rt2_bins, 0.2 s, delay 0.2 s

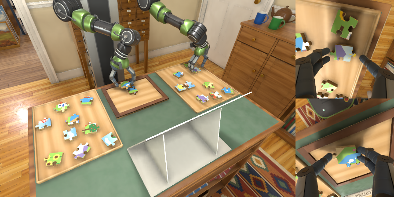R 388 -47 49, 13 7 -99, 27 96 10, 61, tips 0 -39 146, 12 39 146, -12 39 146. L 429 418 37, -1 0 -100, -5 100 0, 73, tips 0 46 145, 12 -45 147, -12 -45 146. Base. Camera 1061 -284 585, -64 36 -68, 48 88 2

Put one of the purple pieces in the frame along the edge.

0 127 130 127 125 133 135 162 128 128 128 128 128 128 128 128 128 128 128 128 128 128 128 105 128 128 128 128 128 128 128 128 128 128 128 128
